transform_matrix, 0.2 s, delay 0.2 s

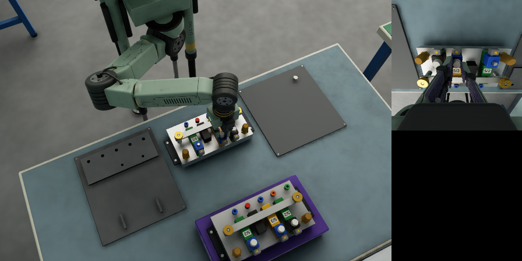R 635 21 100, 0 0 -100, 1 -100 0, 17. Base. Camera 1079 -246 1149, -41 17 -90, 41 91 -2
matrix: 1.000 0.008 -0.002 0.635 0.008 -1.000 -0.001 0.021 -0.002 0.001 -1.000 0.100; gripper: 0.017
base: 0.000 0.000 0.000

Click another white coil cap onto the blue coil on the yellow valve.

matrix: 1.000 0.008 -0.002 0.635 0.008 -1.000 -0.002 0.021 -0.002 0.002 -1.000 0.102; gripper: 0.032
